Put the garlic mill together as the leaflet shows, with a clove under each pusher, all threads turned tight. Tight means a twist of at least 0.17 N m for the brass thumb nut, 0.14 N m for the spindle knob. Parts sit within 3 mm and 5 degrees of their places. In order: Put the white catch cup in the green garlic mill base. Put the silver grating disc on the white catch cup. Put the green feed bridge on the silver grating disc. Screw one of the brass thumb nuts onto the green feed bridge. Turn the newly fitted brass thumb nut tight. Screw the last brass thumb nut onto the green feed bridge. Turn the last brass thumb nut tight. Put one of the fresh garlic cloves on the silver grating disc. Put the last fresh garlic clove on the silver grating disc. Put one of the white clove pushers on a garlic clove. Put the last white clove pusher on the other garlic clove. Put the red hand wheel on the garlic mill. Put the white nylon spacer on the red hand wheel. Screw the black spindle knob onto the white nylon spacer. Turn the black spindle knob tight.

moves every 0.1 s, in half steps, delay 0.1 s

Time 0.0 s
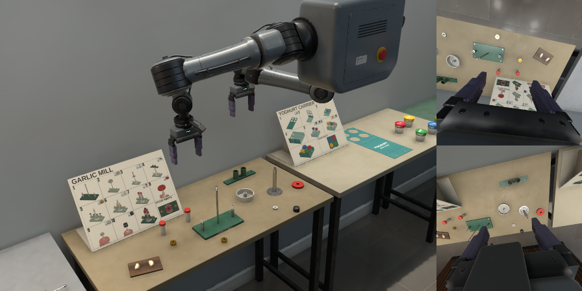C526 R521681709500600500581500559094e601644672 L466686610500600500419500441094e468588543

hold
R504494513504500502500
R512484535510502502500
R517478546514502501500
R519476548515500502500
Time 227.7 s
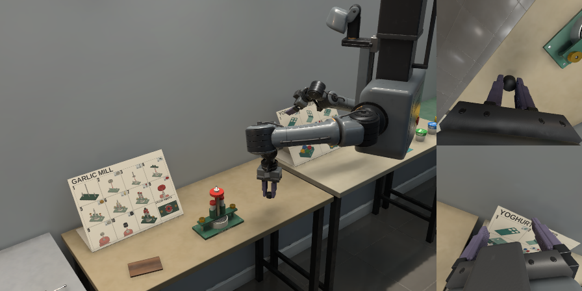C526 R586699777459558570545446571094e686705762 L544751648501600500405501530027e532656583

L415448477500414500500e506446471
L415446477499414501500e507448481
L413446478499414501500e507456483
L415448480500414500500e508458491
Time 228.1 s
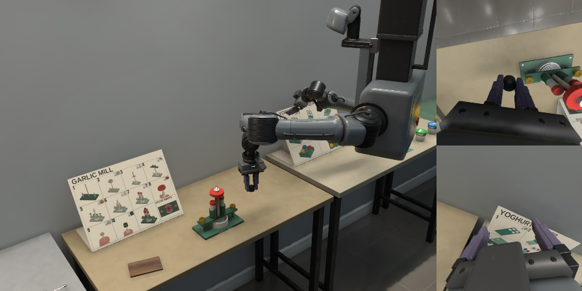C526 R586699777459558570545446571094e686706762 L525739643500600500407500464027e533644576

L416448478500414500500e507460493
L415446477500414500500e507462499
L413446478499414501500
L416448478499416501500
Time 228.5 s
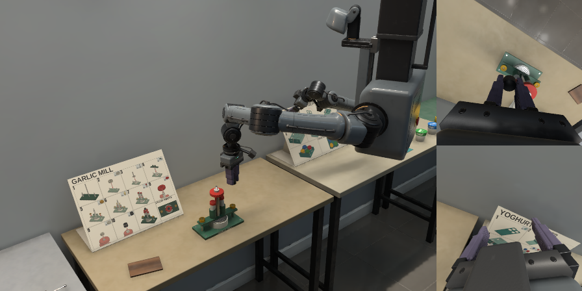C526 R586699777459558570545446571094e686705762 L503725637500600500457500410027e535634575

L430456482500428500500e502482517
L444468486500442500500e503474521
L458488489499458501500
L473510494499474501500
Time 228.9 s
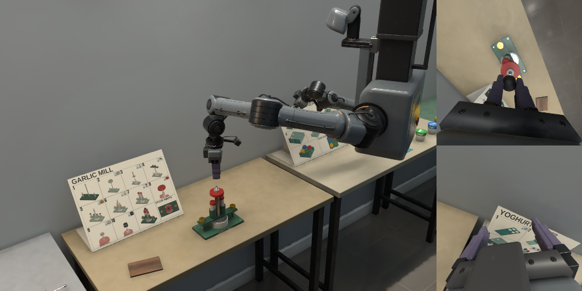C526 R586699777459558570545446571094e686705762 L491718634500600500498500400027e535631578

L489530497500486500500
L496538498
L499530499
hold
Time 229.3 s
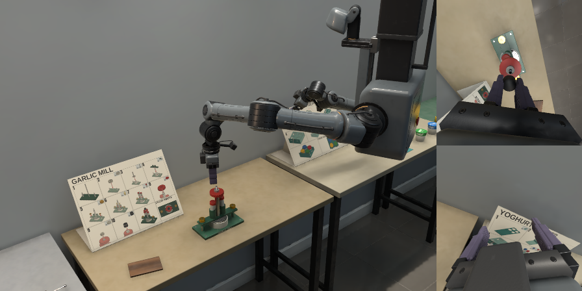C526 R586700777459558570545446571094e686705762 L488725633501600500508500400027e534634580

hold
hold
hold
hold
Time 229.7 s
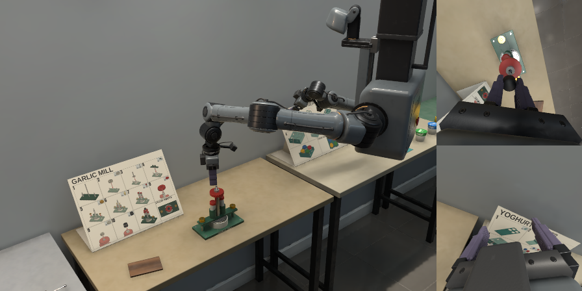C526 R586699777459558570545446571094e686705762 L488725634500600500507500400027e534635580

hold
L508504500500498500500
L517508501
L515512502
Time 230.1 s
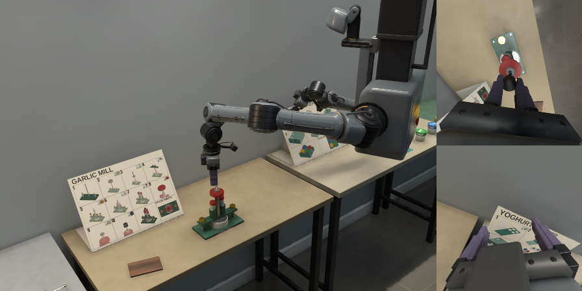C526 R586699777459558570545446571094e686705762 L490726634500600500508500400027e534635579

L508514500
L503514500
L500514500
hold
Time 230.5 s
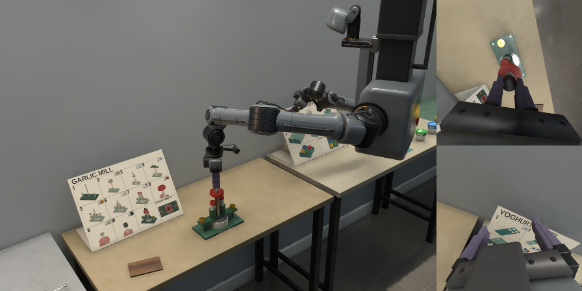C526 R586699777459558570545446571094e686705762 L491729634500600500508500400027e534637578

hold
L500500500
hold
hold
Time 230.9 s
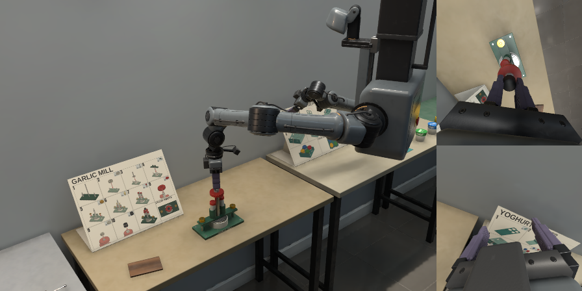C526 R586699777459558570545446571094e686705762 L491730634500600500508500400027e534637578

L500506500499500501500
L500512500499504501500
L500510500500524500500
L500506500500548500500e501490504
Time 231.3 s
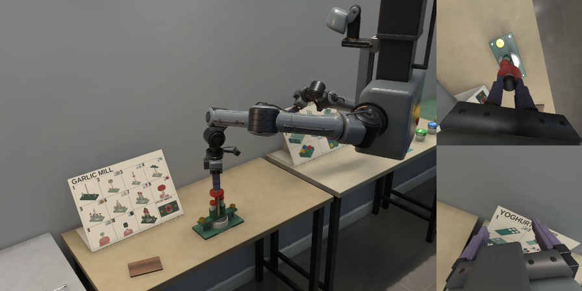C526 R586699777459558570545446571094e686705762 L491730634500600500505500400027e534638578

L500506500500576500500
L500506500500600500500
L500506500500608500500
L500506500500610500500
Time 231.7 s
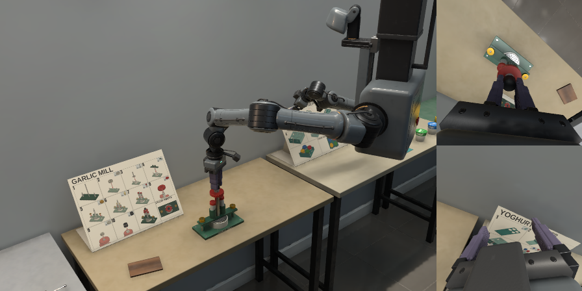C526 R586700777459558570545446571094e686705762 L491731634500600500437500422027e534634579

L500506500500610500500e499506501
L500506500499612501500
L500506500500610500500e499506501
L500506500500610500500
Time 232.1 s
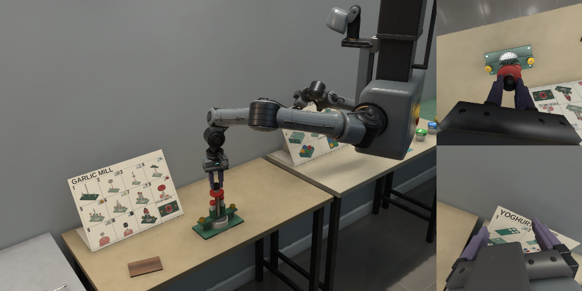C526 R586700777459558570545446571094e686705762 L491731634500600500401500485027e534634579

L500506500499610501500e498504504
L500506500499610501500
L500506500500610500500e499504501
L500506500500612500500
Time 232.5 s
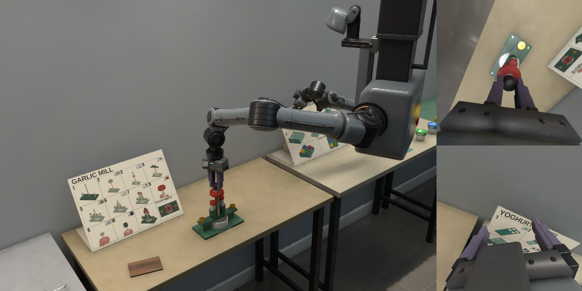C526 R585699777459558570545446571094e686705762 L491731634500600500422500562027e534634580

L500506500500612500500e499504501
L500506500499610499500
L500506500500610500500e499506501
L500506500500610500500
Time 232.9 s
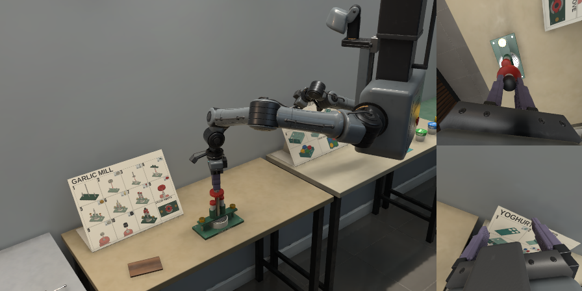C526 R586700777459558570545446571094e686705762 L491731634500600500495500600027e534633580

L500506500500610500500e499506501
L500506500500610500500
L500506500500610500500e499506501
L500506500499612501500
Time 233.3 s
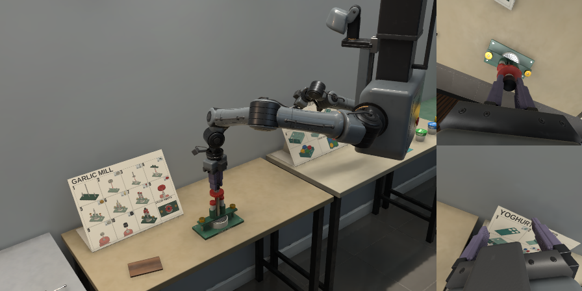C526 R586700777459558570545446571094e686705762 L491731634500600500577500564027e534634580

L500506500500612500500e499506501
L500506500500610500500
L500506500499610501500e499504501
L500506500499610501500
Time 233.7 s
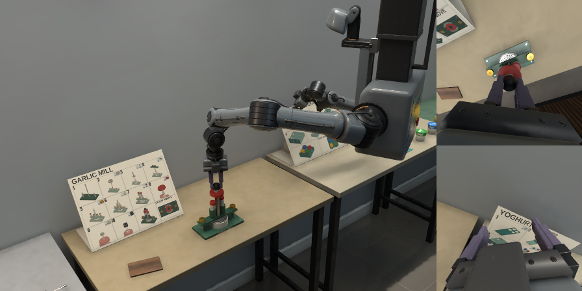C526 R586699777459558570545446571094e686706762 L491731634500600500600500495027e534634580

L500506500500610500500e500498503
L500506500500604500500
L500506500500564500500e500500500
L500506500500522500500
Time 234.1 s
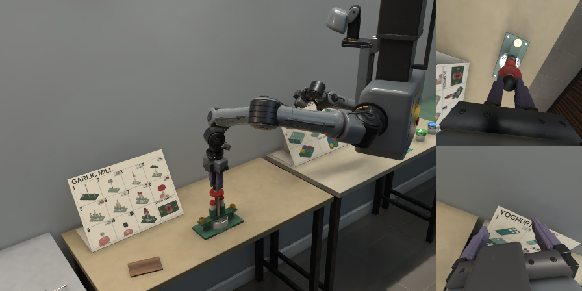C526 R586700777459558570545446571094e686705762 L491731634500600500568500427027e534633580

hold
hold
L500500500
hold
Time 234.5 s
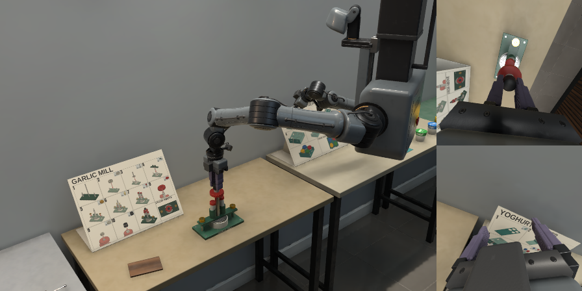C526 R586700777459558570545446571094e686705762 L491731634500600500566500424027e534633580

hold
hold
L500500500500500500510
L500500500500500500508
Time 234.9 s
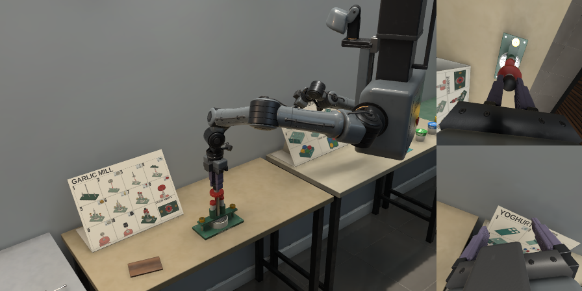C526 R586699777459558570545446571094e686705762 L491731634500600500566500424027e534633580

hold
hold
L500500500500498500500
L500504500500474500500
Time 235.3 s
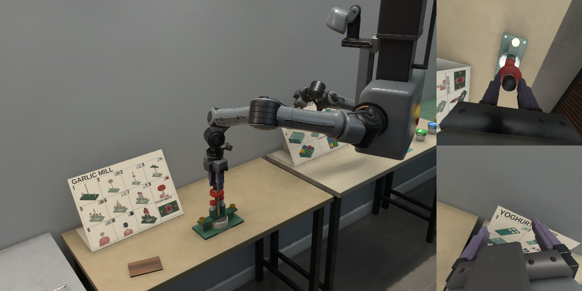C526 R586699777459558570545446571094e686705762 L491731634500600500566500425035e534633580

L497510500500440500500
L497508500500412500500
L499502499500396500500
L499500499500390500500
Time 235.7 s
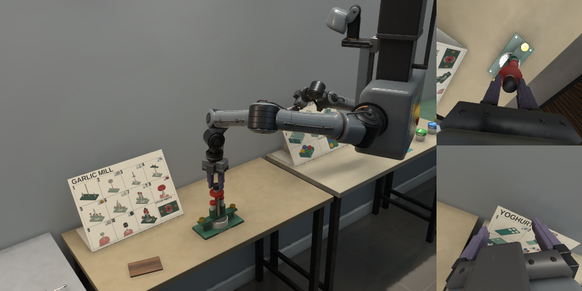C526 R586699777459558570545446571094e686705762 L491732634500600500594500466035e534636580

L500500500500388500500
L500500500500386500500
L500500500500386500500e500502497
L500500500500388500500
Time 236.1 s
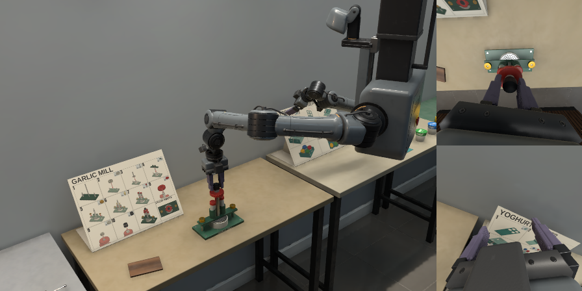C526 R586699777459558570545446571094e686705762 L491732634500600500587500550035e533641578

L501500501500388500500e500500500
L501502499500388500500e500496503
L500500500499388501500e500498503
L500500500499386501500e500498503
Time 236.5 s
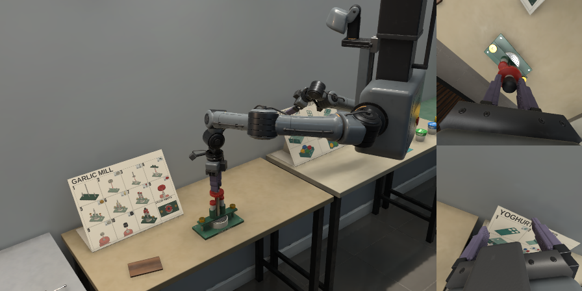C526 R586699777459558570545446571094e686705762 L491732634500600500519500598035e533640578

L500500500500388500500
L499500501501388501500e500498500
L500502500500388500500
L500498500500388500500e500498503
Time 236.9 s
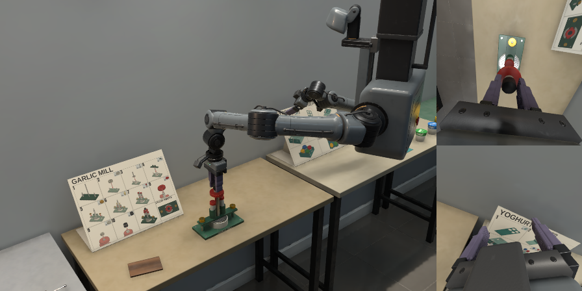C526 R586699777459558570545446571094e686705762 L491732634500600500437500578035e533640578

L501500499500388500500
L500498500500388500500e500498503
L500502500500386500500e500498503
L499498501500386500500e501494499
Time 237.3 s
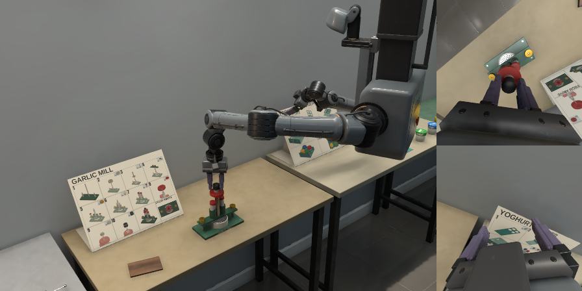C526 R586700777459558570545446571094e686705762 L491732634500600500400500503035e533641578

L501502499500388500500e500498503
L500500500500388500500e500498503
L500500500500388500500e500500500
L500500500500388500500
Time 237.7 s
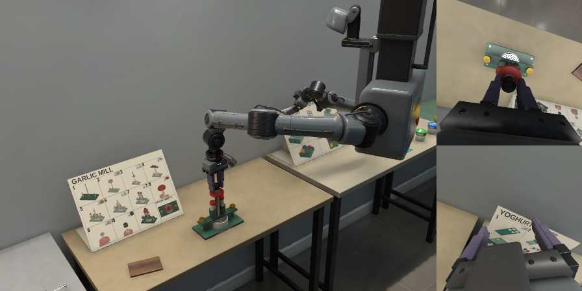C526 R586699777459558570545446571094e686705762 L491732634500600500433500426035e533640578

L500500500500390500500
L500500500500426500500
L500500500500472500500
hold
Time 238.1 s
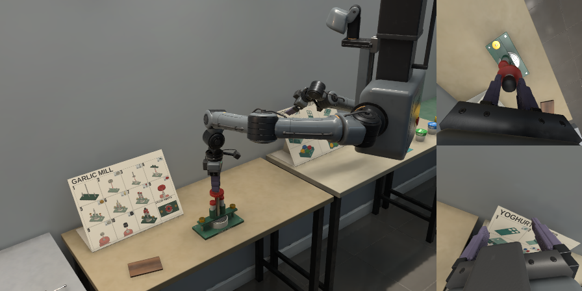C526 R586699777459558570545446571094e686705762 L491732634500600500491500400035e533643578

L500500500500500500500
hold
L500500500500500500466
hold
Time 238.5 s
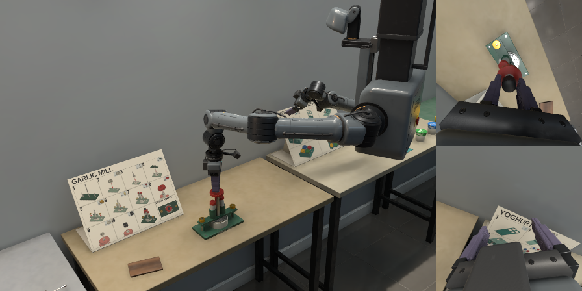C526 R586699777459558570545446571094e686705762 L491732634500600500492500400035e533643578

hold
hold
L500500500500502500500
L500496500501528501500e501488499
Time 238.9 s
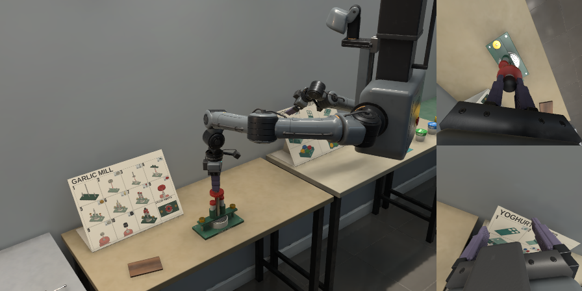C526 R586699777459558570545446571094e686705762 L491732634500600500492500400027e533643578

L500494500501562501500
L500492500500588500500
L500492500500604500500e503478503
L501492499500612500500e503476506
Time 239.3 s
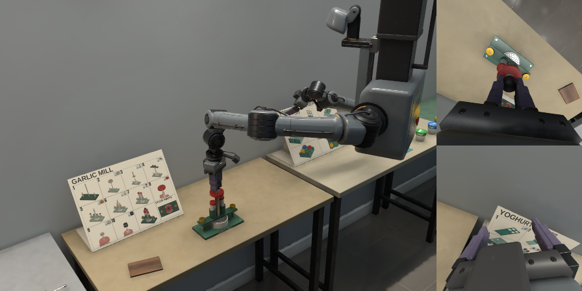C526 R586699777459558570545446571094e686705762 L491732634500600500444500417027e533641578

L501492499500614500500e504474504
L501492499500614500500e504474507
L499492499499614501500e504476507
L499492499499614501500e503486503
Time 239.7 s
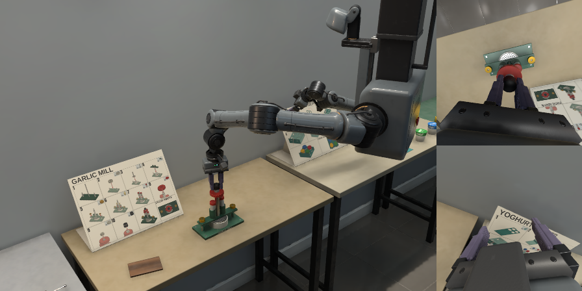C526 R586699777459558570545446571094e686705762 L491732634500600500401500489027e534636579

L499492499500612500500e501492501
L499492499499612501500e500498500
L499492499499614501500e501494499
L499492499500614500500e501496499
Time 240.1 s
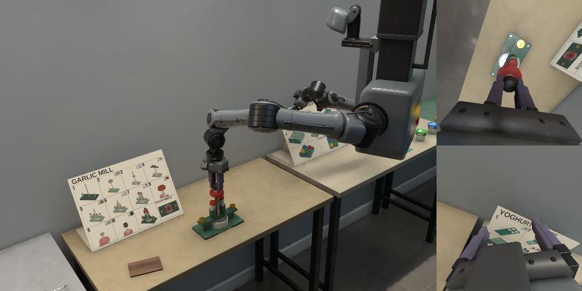C526 R586699777459558570545446571094e686705762 L492732634500600500427500568027e534635580

L497492500500614500500e501494501
L497492500500612500500e500500500
L497492500501612501500e500496500
L497492500501614501500e500498497
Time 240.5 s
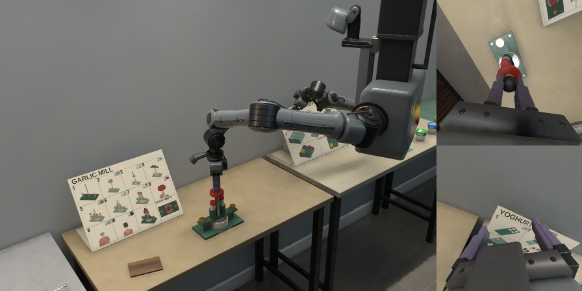C526 R586700777459558570545446571094e686705762 L492732634500600500504500600027e534635580

L497492500499614501500e501494501
L497492500500612500500e501496499
L497492503500612500500e500502497
L497492503501612501500e500498497
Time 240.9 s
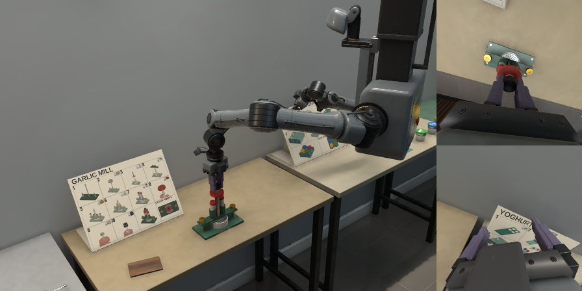C526 R586700777459558570545446571094e686705762 L491732633500600500579500562027e534635580

L497492503501614501500e501494499
L499492501500614500500e501496499
L499492501500612500500e501496499
L500494503500612500500e501494499
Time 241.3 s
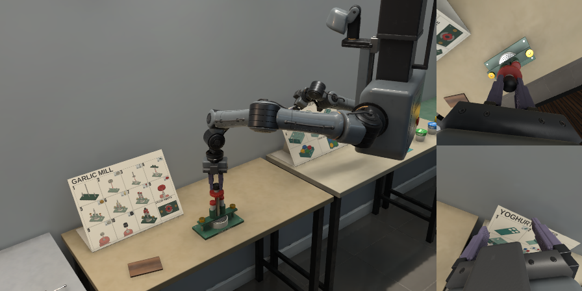C526 R586699777459558570545446571094e686705762 L491732633500600500595500470027e534635580

L500494503500610500500
L500492503500574500500
L501492501500530500500
hold
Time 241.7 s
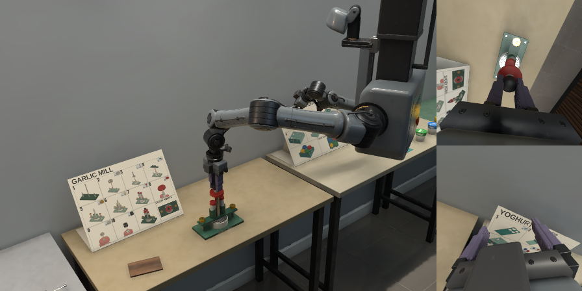C526 R586700777459558570545446571094e686705762 L491732634500600500566500425027e534633580

hold
L500500500500500500500
hold
hold
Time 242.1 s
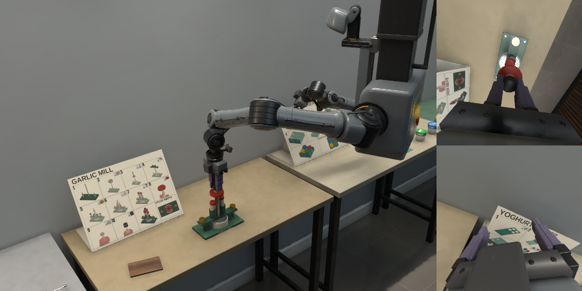C526 R586699777459558570545446571094e686705762 L491732634500600500564500424027e534633581

hold
L500500500500500500510
L500500500500500500508
hold
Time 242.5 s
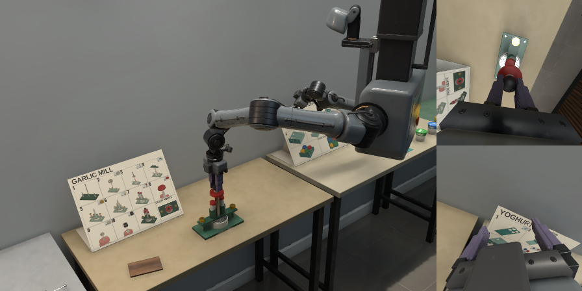C526 R586700777459558570545446571094e686705762 L491732634500600500564500424027e534633580

hold
hold
L500496500500476500500
L501490501501442499500
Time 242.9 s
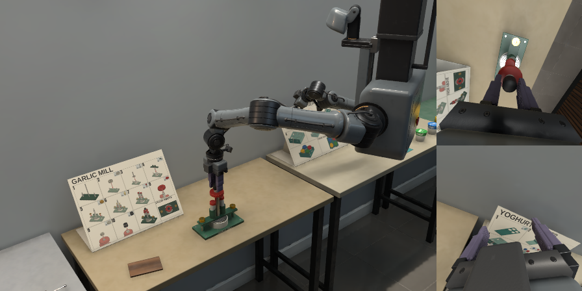C526 R586700777459558570545446571094e686705762 L491732634499600500566500425035e534633580

L501490501501414499500
L501494501500396500500
L501498501499390499500
L500500500499388499500
